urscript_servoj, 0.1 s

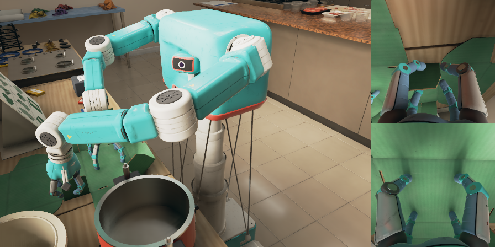R joints 84 11 -87 71 86 -75 34, 440 36 14, 1 0 -100, 73 69 1, 105, tips 0 -59 123, 59 0 123, 0 59 123, -60 0 123. L joints 74 39 -74 65 92 -70 -100, 584 177 51, 7 -21 -97, 75 65 -8, 42, tips 0 28 123, 28 0 123, 0 -27 123, -27 0 123. Torso joints 484. Base. Camera 563 896 607, -39 -77 -50, -88 47 -4
servoj([1.4608, 0.1949, -1.5129, 1.2472, 1.4946, -1.3005, 0.5892]) # right
rq_move(43) # right
set_thumb([0.000, -0.059, 0.123]) # right
set_index([0.059, 0.000, 0.123]) # right
set_middle([0.000, 0.059, 0.123]) # right
set_ring([-0.060, 0.000, 0.123]) # right
servoj([1.2976, 0.6724, -1.2919, 1.1270, 1.6071, -1.2195, -1.7505]) # left
rq_move(171) # left
set_thumb([0.000, 0.028, 0.123]) # left
set_index([0.028, 0.000, 0.123]) # left
set_middle([0.000, -0.027, 0.123]) # left
set_ring([-0.027, 0.000, 0.123]) # left
set_torso([0.484])
set_base([0.000, 0.000, 0.0000])

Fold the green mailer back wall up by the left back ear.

servoj([1.4407, 0.1832, -1.5288, 1.2328, 1.4831, -1.2819, 0.5776]) # right
rq_move(46) # right
set_thumb([0.000, -0.057, 0.123]) # right
set_index([0.061, 0.000, 0.124]) # right
set_ring([-0.051, 0.000, 0.125]) # right
servoj([1.2979, 0.6686, -1.2910, 1.1170, 1.6093, -1.2207, -1.7572]) # left
rq_move(187) # left
set_thumb([0.000, 0.023, 0.123]) # left
set_index([0.024, 0.000, 0.123]) # left
set_middle([0.000, -0.022, 0.123]) # left
set_ring([-0.022, 0.000, 0.123]) # left
set_base([0.000, 0.000, 0.0001])
